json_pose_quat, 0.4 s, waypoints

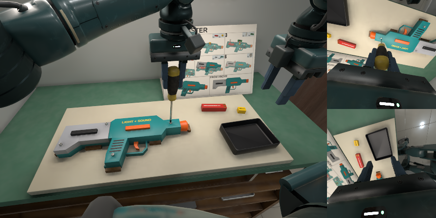R 317 -392 223, 0 -1 -100, -98 21 0, 52. L 434 -165 225, 1 0 -100, 20 98 0, 29. Base. Head -19 43. Camera 108 -27 460, 69 -24 -68, -33 -95 0
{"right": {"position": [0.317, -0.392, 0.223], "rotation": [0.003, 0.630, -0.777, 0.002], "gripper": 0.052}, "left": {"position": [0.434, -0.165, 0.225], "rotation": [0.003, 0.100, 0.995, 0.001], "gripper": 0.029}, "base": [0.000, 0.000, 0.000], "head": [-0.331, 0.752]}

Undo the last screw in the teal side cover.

{"right": {"position": [0.316, -0.392, 0.222]}, "left": {"position": [0.434, -0.165, 0.218], "rotation": [0.002, 0.176, 0.984, 0.001], "gripper": 0.000}}
